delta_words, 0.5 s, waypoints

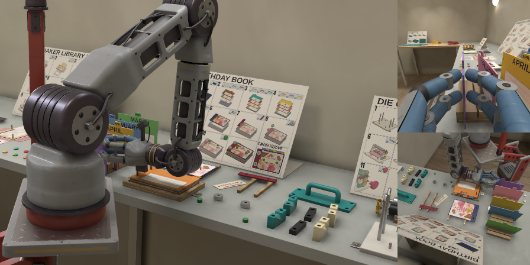R -231 460 1455, -87 5 49, 49 0 87, 4, tips 19 -10 147, 18 10 147, -18 11 147, -18 -10 147. Base. Camera 557, 2 27 96, 100 -6 0

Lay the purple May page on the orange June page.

R right 23 up 39 near 12 close 4t500526485i500464476m500465478r500536477 B500500500
